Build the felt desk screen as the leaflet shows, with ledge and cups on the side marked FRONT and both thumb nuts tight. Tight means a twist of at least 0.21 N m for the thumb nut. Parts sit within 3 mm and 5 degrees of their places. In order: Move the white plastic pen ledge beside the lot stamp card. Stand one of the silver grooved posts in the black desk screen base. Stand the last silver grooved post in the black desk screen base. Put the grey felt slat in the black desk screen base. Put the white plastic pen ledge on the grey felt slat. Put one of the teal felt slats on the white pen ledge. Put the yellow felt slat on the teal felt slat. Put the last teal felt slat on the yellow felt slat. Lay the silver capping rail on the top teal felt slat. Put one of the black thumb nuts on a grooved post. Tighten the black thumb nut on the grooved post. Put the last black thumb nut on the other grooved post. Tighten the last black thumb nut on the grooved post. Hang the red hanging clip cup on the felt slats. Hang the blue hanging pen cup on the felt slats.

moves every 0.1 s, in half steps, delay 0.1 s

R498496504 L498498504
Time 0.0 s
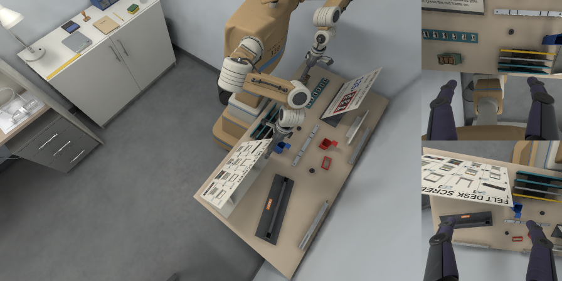C565 R560702336500600500555500584126t500426646i500574647e513620362 L615708436500600500446500416126t500575646i500426647e640629483

B500500496
B499499487
B498498474
B497496460
B495495448
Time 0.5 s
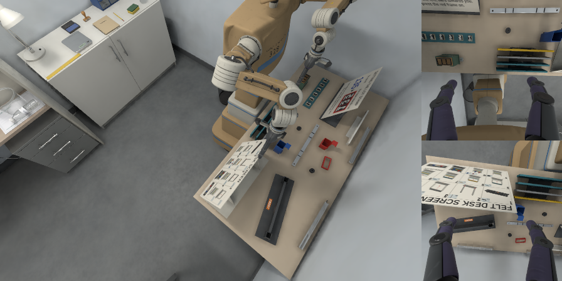C565 R548702337500600500561500580126t500426646i500574647e503620365 L610708432500600500440500420126t500575646i500426647e638629477

B494495440
B494495432
R503496505 B494494426
B494494423
B494494425
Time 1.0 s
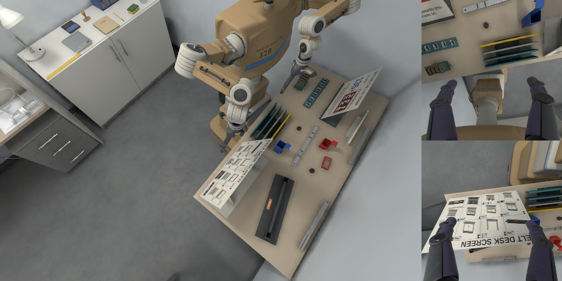C565 R512702343500600500577500564126t500426646i500574647e478620379 L594708422500600500423500436126t500575646i500426647e632629461

L502498504 B494494427
B494494432
B495495442
B496496451
B497497463
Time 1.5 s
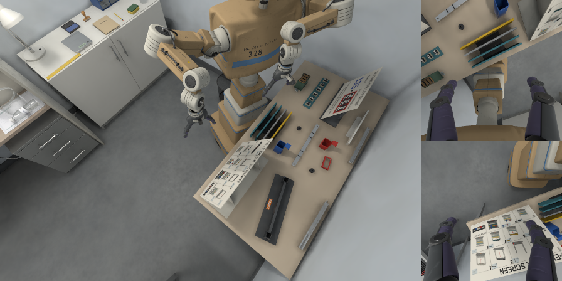C565 R473702360500600500591500541126t500426646i500574647e447620406 L572708414500600500409500458126t500575646i500426647e618629441

B498498476
B499499488
B500499491
B500499483
B501499470
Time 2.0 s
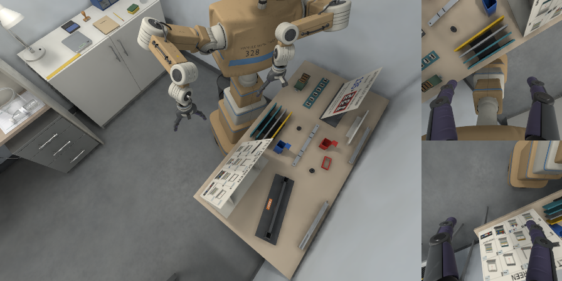C565 R464702365500600501594500535126t500426646i500574647e441620414 L567708413500600500406500465126t500575646i500426647e614629436

B502498458
B503497447
B503497437
B503496429
B503496424
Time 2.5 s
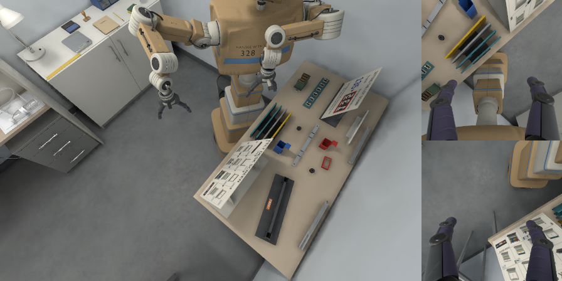C565 R441702384500600500599500515126t500426646i500574647e428620436 L551708410500600500401500484126t500575646i500426647e602629423

B503496423
B503496424
B503496427
B502496433
B502497443
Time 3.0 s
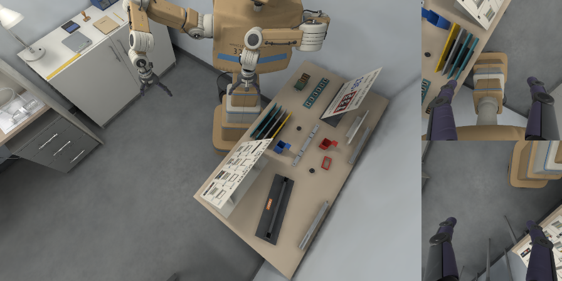C565 R417702415500600500599500488126t500426646i500574647e418620469 L530708410500600500401500511126t500575646i500426647e583629409

B502497454
B502498465
B501499479
hold
hold
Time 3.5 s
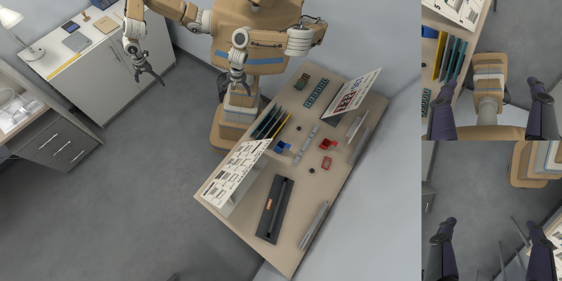C565 R409702429500600500597500477126t500426646i500574647e417620482 L522708412500600500403500522126t500575646i500426647e575629405

hold
hold
hold
R503504503e501504496 L503504503e496508501
R504518501e506514494 L504520501e497524500
R504534501e509528494 L504536501e496540499
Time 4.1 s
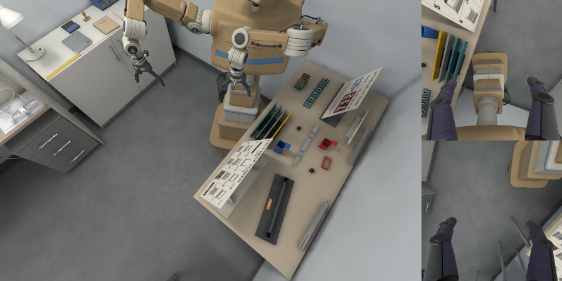C565 R410703429500600500597500478126t500426646i500574647e418621482 L522709412500600500402500522126t500575646i500426647e574631404

R503544503e506536494 L504546501e496548499
R501548501e503540494 L503548503e494550497
R501542501e503538494 L503542503e496546499
R503528503e506532497 L501530501e497538503
Re507518499 Le497522503
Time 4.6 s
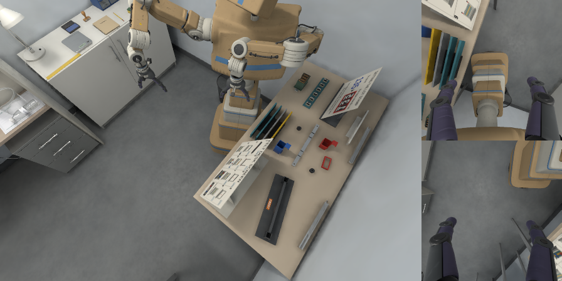C565 R409716429500600501597500478126t500426646i500574647e419630482 L522721412500600500402500522126t500575646i500426647e574643404

R504500501
hold
hold
R503498503
E501500
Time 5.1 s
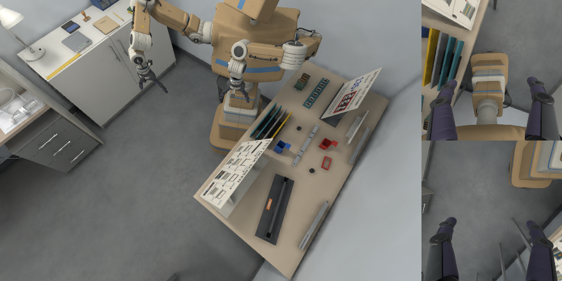C565 R410716429500600500597500478126t500426646i500574647e419631482 L522722412500600500402500522126t500575646i500426647e574644404

E513497
E537491
E568482
E600474
E627467
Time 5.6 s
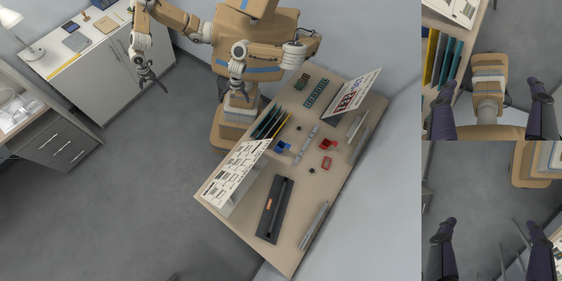C565 R410716429500600500597500478126t500426646i500574647e419631482 L522722412500600500402500522126t500575646i500426647e574644404

L504498502 E646463
E654461
E652461
E642464
E620469
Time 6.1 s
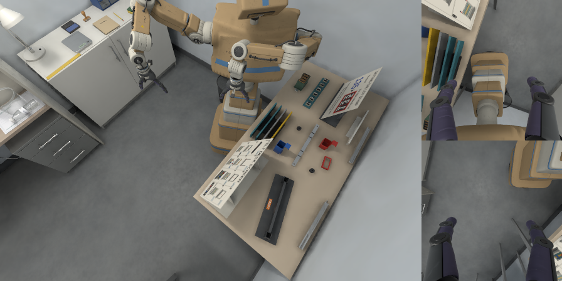C565 R410716429500600500597500478126t500426646i500574647e419631482 L522722412500600500402500522126t500575646i500426647e574644404

E590477
E554486
hold
hold
hold
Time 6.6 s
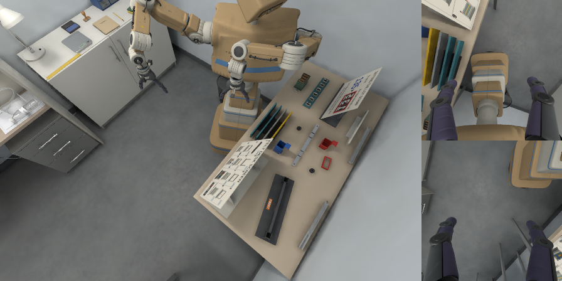C565 R410716429500600500597500478126t500426646i500574647e419631482 L522722412500600500402500522126t500575646i500426647e574644404

hold
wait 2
L523504493500492500500t500496500i500505500e515496491
L547512483501484498500t500488500i500512500e537492479
L572518470501474498500t500488500i500512500e559486471
L590524463501468498500t500490500i500511500e573482471
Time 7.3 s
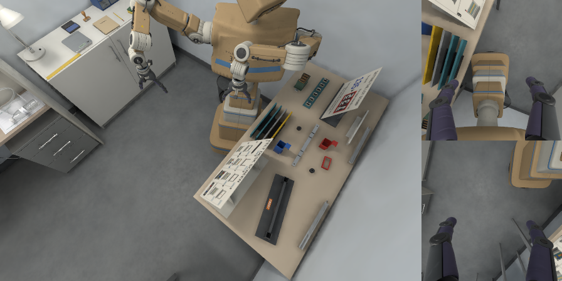C565 R410716429500600500597500478126t500426646i500574647e419631482 L528724409501600500401501514116t500567646i500434647e582642400

L601528460502464497500t500493500i500511500e581482474
L601528460502462497500t500495500i500511500e581496474
L602526459502462497500t500495500i500511500e582510472
L604528457502462494500t500494500i500511500
L604528457502462494500t500493500i500511500
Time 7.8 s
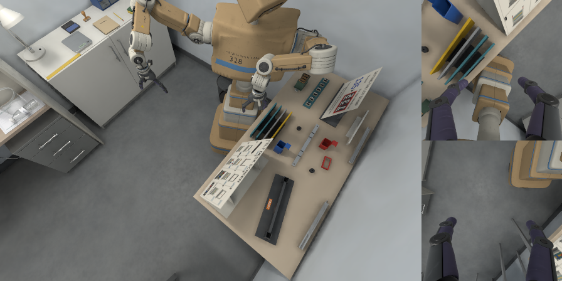C565 R410716429500600500597500478126t500426646i500574647e419631482 L555732398503600502402503480089t500556646i500450647e605642392

L602528459500464496500t500492500i500511500
L604528457500462496500t500492500i500512500
L600528459500462496500t500492500i500512500
L602526459500462496500t500492500i500512500
L602524459500462496500t500492500i500512500
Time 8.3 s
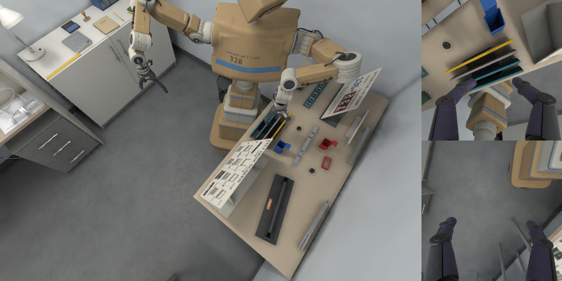C565 R410716429500600500597500478126t500426646i500574647e419631482 L581740386505600505415507448061t500544646i500467647e629649390

L600524459502462494500t500489500i500511500e566520512
L593522462500462493500t500488500i500506500e553516513
L593518462497460493500t500488500i500505500e550516515
L592516464497460493500t500488500
L586516465498462492500t500492497i500514495
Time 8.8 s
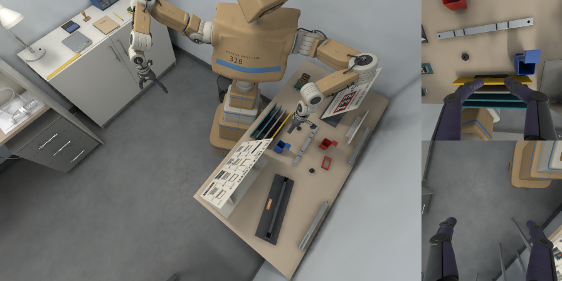C565 R410716429500600500597500478126t500426646i500574647e419631482 L607747376507599508440511421032t500528647i500479647e646655394

L586516465498462492500t500495500i500501500
L586514465498462492500t500498500
L585514467497462493500i500494502
L584514469497462493500
L588516471498462492500
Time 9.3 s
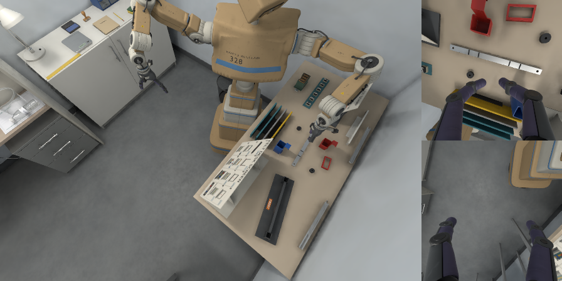C565 R410716429500600500597500478126t500426646i500574647e419631482 L630751366510599511472513405023t500521646i500481647e653660397

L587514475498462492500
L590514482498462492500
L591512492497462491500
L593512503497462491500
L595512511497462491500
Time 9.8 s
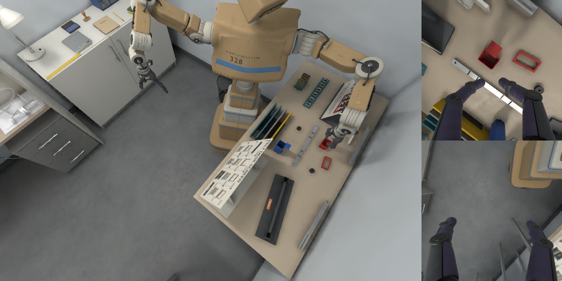C565 R410716429500600500597500478126t500426646i500574647e419631482 L655756361512598514509513401024t500521646i500480647e657665399

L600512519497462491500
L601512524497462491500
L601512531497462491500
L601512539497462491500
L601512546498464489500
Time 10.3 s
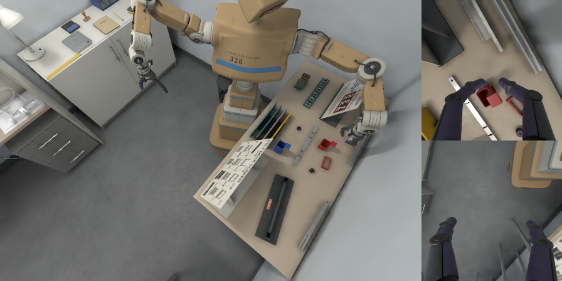C565 R410716429500600500597500478126t500426646i500574647e419631482 L682760368513598517544509411024t500521646i500480647e664670404

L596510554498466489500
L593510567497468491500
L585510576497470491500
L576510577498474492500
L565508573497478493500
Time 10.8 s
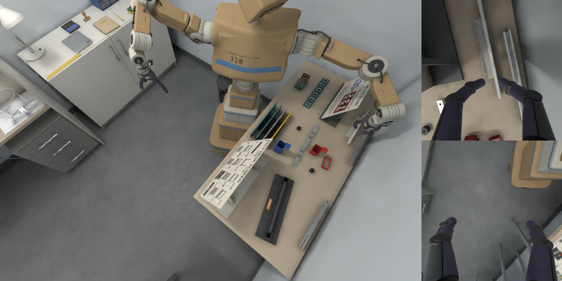C565 R410716429500600500597500478126t500426646i500574647e419631482 L706763384516597519569503428024t500521646i500480647e674674415

L550506558499484494500
L532502539499490494500e515512524
L518498524499494497500e505512515
L507496512
hold
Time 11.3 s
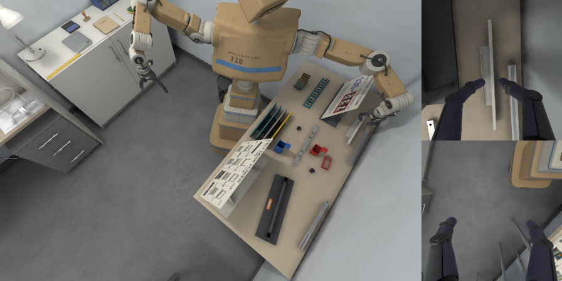C565 R410716429500600500597500477126t500426646i500574647e419631481 L717765395517597520577500436024t500521646i500480647e678677422

hold
hold
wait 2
L496494502
hold
hold
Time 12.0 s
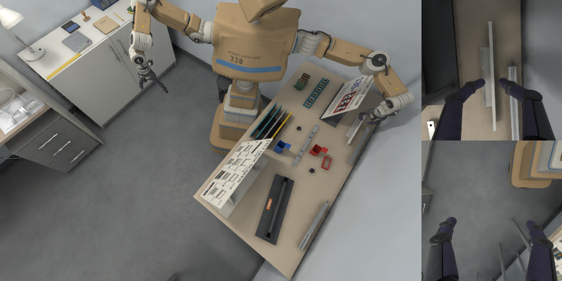C565 R410716429500600500597500478126t500426646i500574647e419631482 L717765396517597520577500436024t500521646i500480647e678676422

hold
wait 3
L497516498
L496536495
L495544497500498500500
L497542498
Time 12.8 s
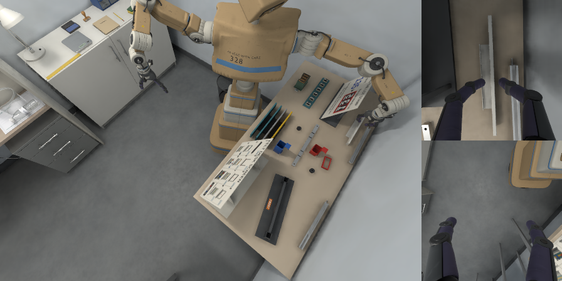C565 R410716429500600500597500478126t500426646i500574647e419631482 L716771394517596520577500436024t500521646i500480647e676679419

L498538499
L499532502e490530489
L499526502
L501516503
L499506502
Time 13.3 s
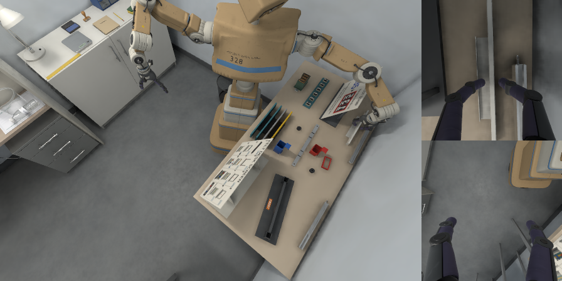C565 R410716429500600500597500478126t500426646i500574647e419631482 L716780394516597520577500437024t500521646i500480647e673685416

hold
hold
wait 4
Lt500495500i500505500
hold
Lt500495500i500505500
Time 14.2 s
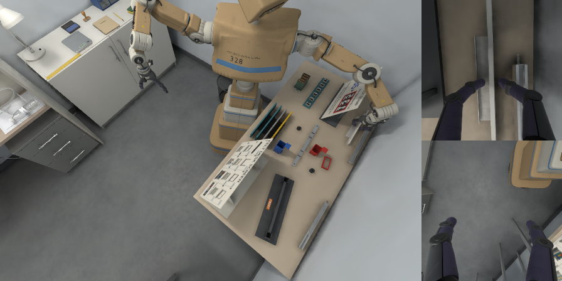C565 R410716429500600500597500478126t500426646i500574647e419631482 L716781394517597520577500437023t500520646i500481647e673686416

Lt500495500i500506500
Lt500495500i500505500
Lt500495500i500506500
Lt500495500i500506500
Lt500499499i500502499
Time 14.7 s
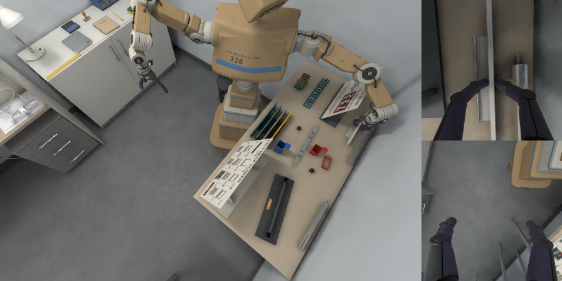C565 R410716429500600500597500478126t500426646i500574647e419631482 L716781394517597520577500437006t500512647i500489647e673686416

Lt500487494i500519490
Lt500475485i500535476
Lt500468479i500544465
hold
hold
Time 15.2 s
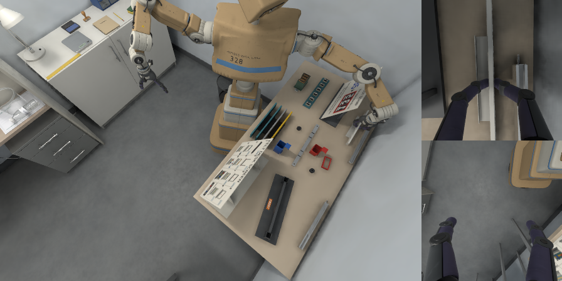C565 R410716429500600500597500478126t500426646i500574647e419631482 L716781394517597520577500437002t500509645i500491646e673686416

hold
L497476501
L496456500
L487446491
L472446480
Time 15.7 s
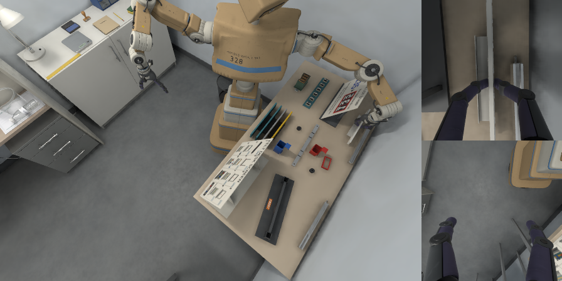C565 R410716429500600500597500478126t500426646i500574647e419631482 L715774393517597520577500437002t500509645i500491646e675682418

L450450459
L431452441
L422456436
L416456434
L412458437
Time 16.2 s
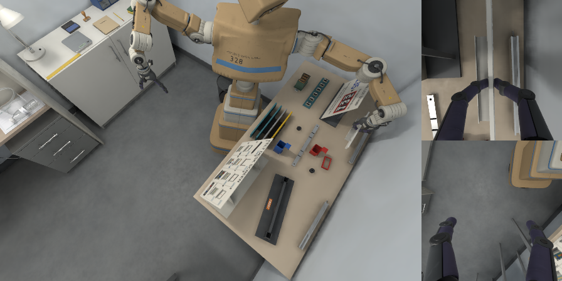C565 R410716429500600501597500478126t500426646i500574647e419631481 L700763380517597520577500437002t500509645i500491646e672677412

L412462441
L409466442
L404470443
L402476453
L396480466
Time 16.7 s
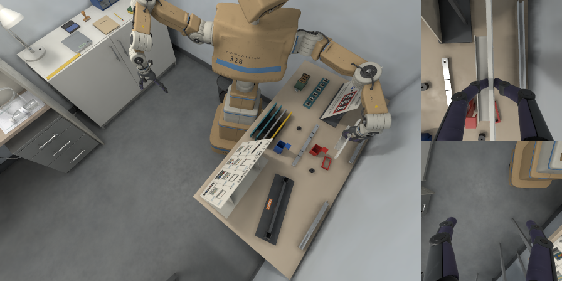C565 R410716429500600500597500478126t500426646i500574647e419631482 L673754362517596520577499437002t500509645i500491646e655669397

L394486491
L390490515
L395494537e498472503
L402498556e498466506
L414506575e510478511
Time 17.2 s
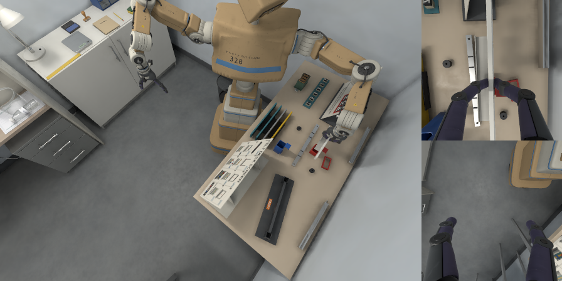C565 R410716429500600500597500478126t500426646i500574647e419631482 L645753366518597519577499437002t500509645i500491646e652662396

L429512585502498504500e519498512
L452522597e533510519
L484530603e540518526
L518538602e556526538
L544540595e563534550
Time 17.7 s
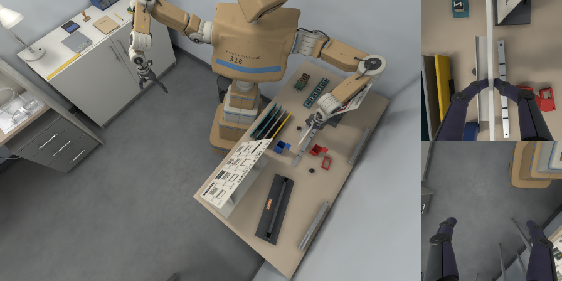C565 R410716429500600500597500478126t500426646i500574647e419631482 L636760390517597520578500437002t500509645i500491646e661664402

L560542588501498503500
L565540580
L558534568
L547528556
L530516538
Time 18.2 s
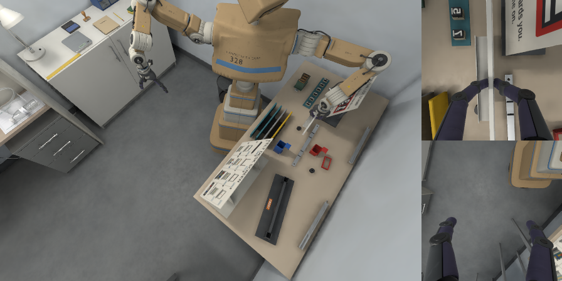C565 R410716429500600500597500478126t500426646i500574647e419631482 L651770410515597520578501438002t500509645i500491646e677674420

L518508521
L508502510
hold
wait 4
L502498501
hold
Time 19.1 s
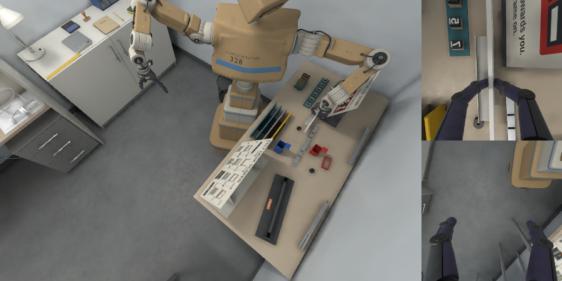C565 R410716429500600500597500478126t500426646i500574647e419631482 L653772413515597520578501438002t500509645i500491646e678675423

hold
hold
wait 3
L501512503501500503500
L502526504504500505500
Re499500494 L502528504504500505500e495514492
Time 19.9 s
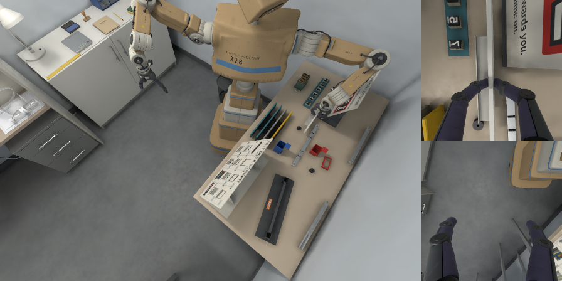C565 R410716429500600500597500478126t500426646i500574647e419631482 L654775413514597522578503438002t500509645i500491646e678676422

L499522502502500504500e497516498
L501516503
L499512502501500503500
L499510502t500471481i500544465
L501508503
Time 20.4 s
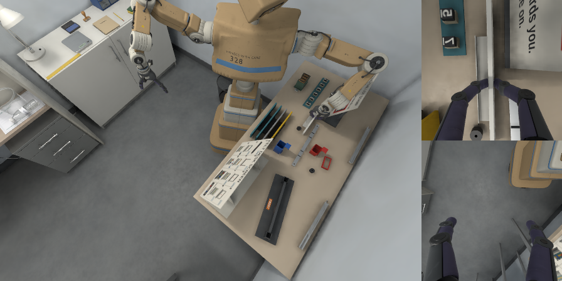C565 R410716429500600500597500478126t500426646i500574647e419631482 L654780413511596524578506438002t500509645i500491646e677679421

hold
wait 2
L499498502t500484492i500526486
Lt500501500i500501500
Lt500502500i500498500
Lt500504500i500496500
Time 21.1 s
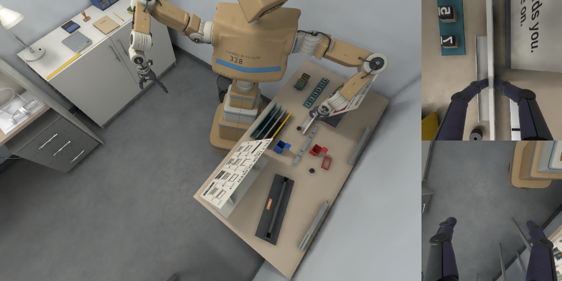C565 R410716429500600500597500478126t500426646i500574647e419631482 L653781413511597524578506438006t500511645i500489647e677679421

Lt500509500i500490500
Lt500511501i500489500
Lt500507501i500492500
Li500497500
hold
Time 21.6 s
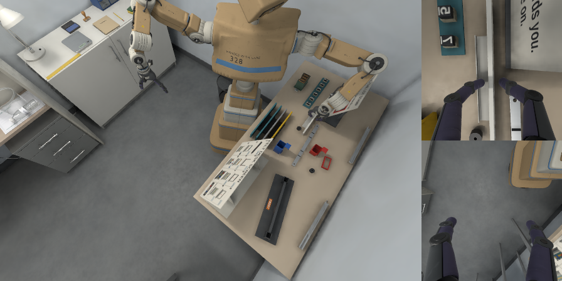C565 R410716429500600500597500478126t500426646i500574647e419631482 L653781413511597523578506438026t500521646i500479646e677679421

hold
L502478501t500513500i500488500
L498456499t500525500i500476500
L490444489t500533500i500467500
L484440478
L469444452498500499500
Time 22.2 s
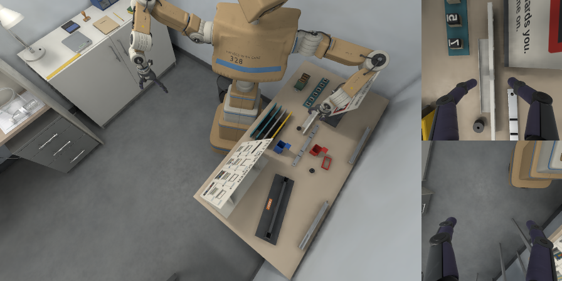C565 R410716429500600500597500478126t500426646i500574647e419631482 L652772411511597523578506438079t500549647i500454647e678677423

L460450429497500501500
L478458415495500504500
L508464410493498503500
L537474412492498505500e481474481
L561484423491500503500e491476492
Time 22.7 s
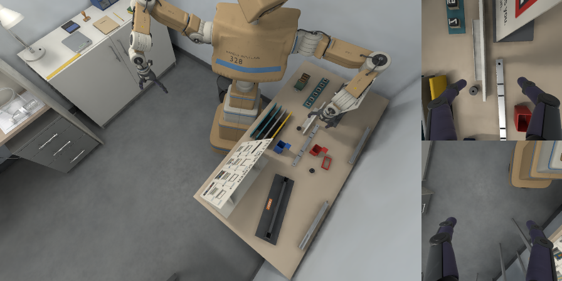C565 R410716429500600500597500478126t500426646i500574647e419632482 L649761390509598519579505438095t500556646i500445647e672671414

L577488428492500502500
L586492436492500502500
L591498447490500501500
L597500456490498501500
L603504473490498501500
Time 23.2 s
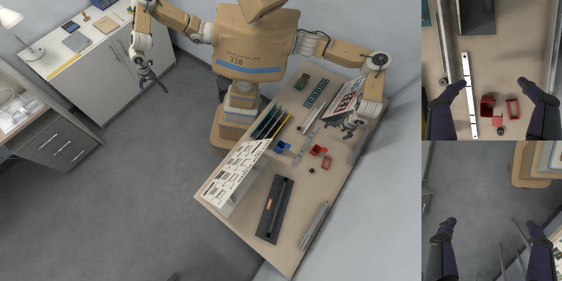C565 R410716429500600500597500478126t500426646i500574647e419632482 L671760373505599513579504438095t500556646i500444647e671670412

L605510491490500501500
L605514515490500501500
L605518532492500502500
L598518547492498502500
L593520559493498500500
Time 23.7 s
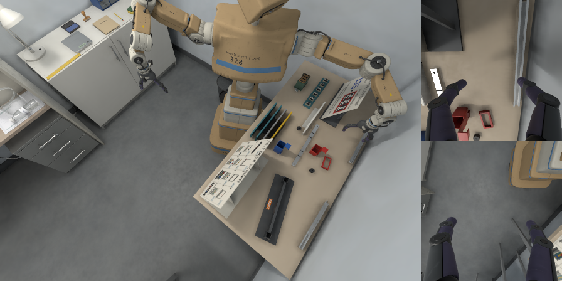C565 R410716429500600500597500478126t500426646i500574647e419632482 L697763374501600505579502439095t500556646i500444647e674674416

L583520570494500498500
L574518574496500500500
L559514564e512520526
L545510552497500501500e509518515
L528504534e504510512
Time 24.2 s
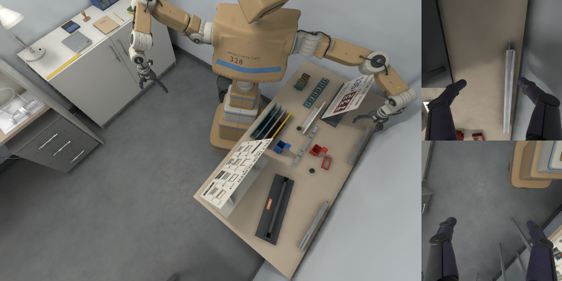C565 R410716429500600500597500478126t500426646i500574647e419632482 L717769390500600501579501439095t500556646i500444647e679679424

L516500522e503502507
L506498509e499502502
Le498500499
hold
hold
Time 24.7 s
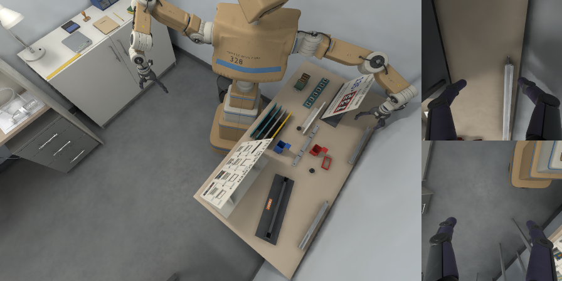C565 R410716429500600500597500478126t500426646i500574647e419631482 L720769394500600501579501439095t500556646i500444647e679680425

hold
hold
hold
L496496502
hold
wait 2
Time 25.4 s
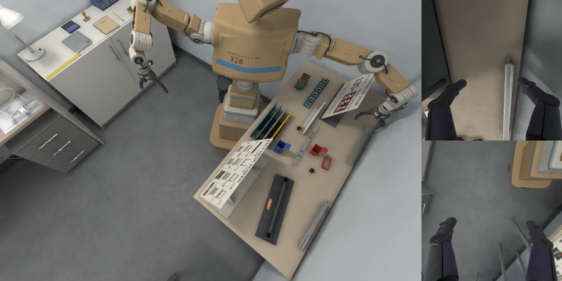C565 R410716429500600500597500478126t500426646i500574647e419631482 L720769394500600501579500439095t500556646i500444647e679680425

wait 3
L503512499498500499500
L506528499
L506532502498502499500
L504532500
L502530501
